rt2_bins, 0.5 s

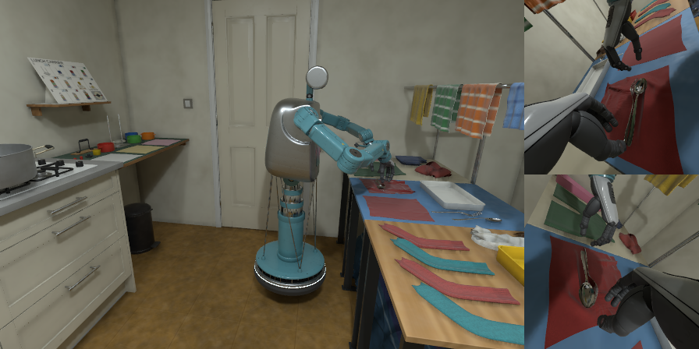R 504 -94 853, 0 0 -100, 69 72 0, 27, tips 15 26 124, 21 67 126, 4 68 125. L 493 102 851, -1 0 -100, -76 65 0, 27, tips 15 -26 125, 21 -68 125, 4 -68 125. Base. Camera 121 -1649 1322, -18 94 -29, 98 18 0

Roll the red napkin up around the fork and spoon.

0 117 128 123 128 127 67 183 128 128 128 128 128 128 128 128 128 115 128 124 128 128 189 183 128 128 128 128 128 128 128 128 128 128 128 128
